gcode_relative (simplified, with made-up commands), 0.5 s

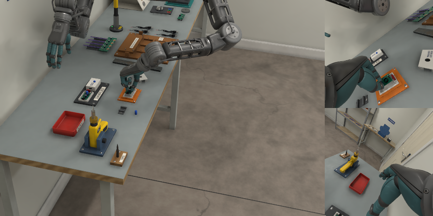R 609 -184 1038, 0 0 -100, 100 0 0, 96, tips 15 -12 123, 21 106 124, 4 106 125, -13 107 122. L 452 35 845, 1 -3 -100, 1 100 -3, 0, tips 15 -36 125, 16 -57 127, 6 -45 65, -10 -42 57. Base. Camera 1992 474 1869, -80 -15 -57, -22 98 4

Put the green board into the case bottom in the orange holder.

T2 G91 G1 X-0.2 Y-0.2 Z-3.9 A-0.5 B-0.2 C-0.5 S0.0
